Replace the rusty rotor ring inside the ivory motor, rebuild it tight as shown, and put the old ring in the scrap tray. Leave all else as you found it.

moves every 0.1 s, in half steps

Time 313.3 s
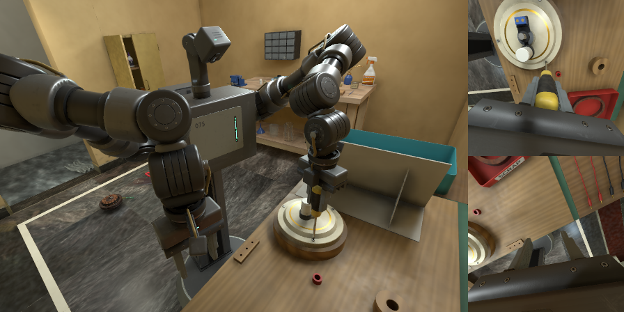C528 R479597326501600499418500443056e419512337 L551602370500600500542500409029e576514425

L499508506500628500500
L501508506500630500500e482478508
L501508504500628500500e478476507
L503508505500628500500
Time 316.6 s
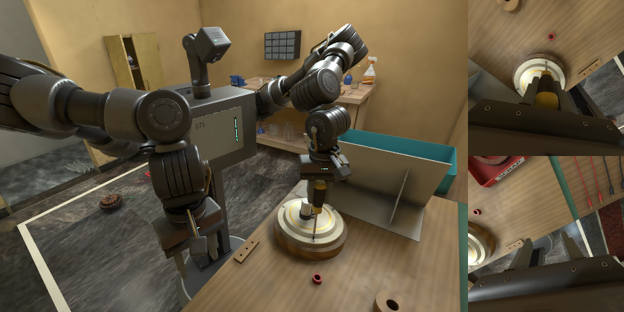C528 R479597326501600499418500443056e419512337 L552601372500600500400500500029e579515427

L495500497500368500500e500508492
L495500497500368500500e495502495
L495498495500368500500e490494498
L495500495500368500500e495502495
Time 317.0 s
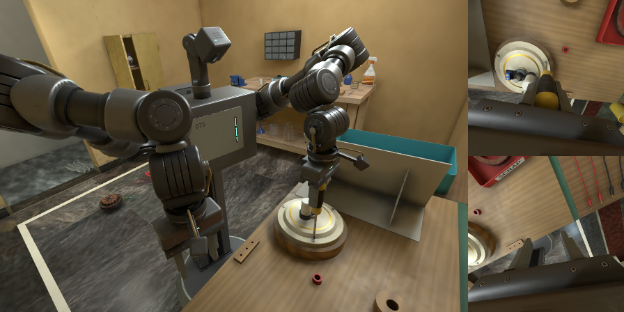C528 R479597326501600499418500443056e419512337 L551601371500600500437500422029e579516426

L499498494500368500500e495500495
L499500494500368500500e497502495
L501500494500368500500e497500497
L501500494500368500500e497500497
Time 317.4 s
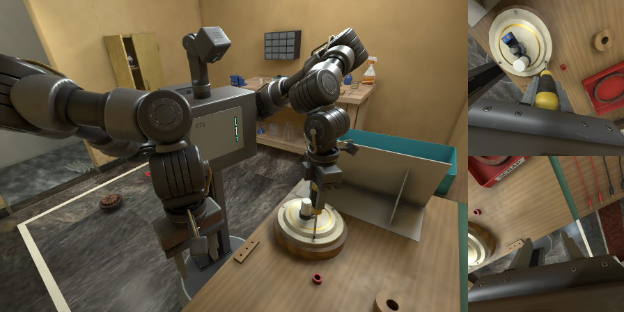C528 R479597326501600499418500443056e419512337 L551601370500600500521500402029e578516425

L503500497500368500500e498500500
L505500497500368500500e500500500
L507498497500368500500
L507500497500376500500
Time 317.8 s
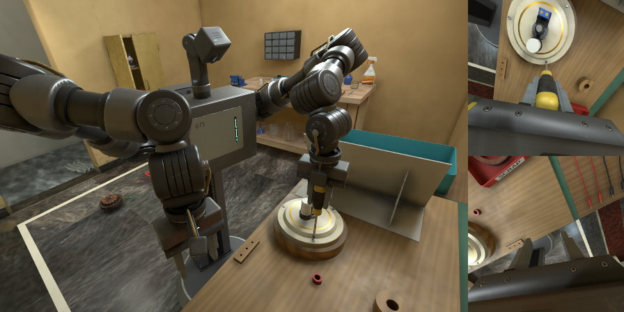C528 R479597326501600499418500443056e419512337 L552601369500600500590500456029e578517424

L504510499500416500500
L502520500500466500500
L498516502500518500500
L498510502500552500500
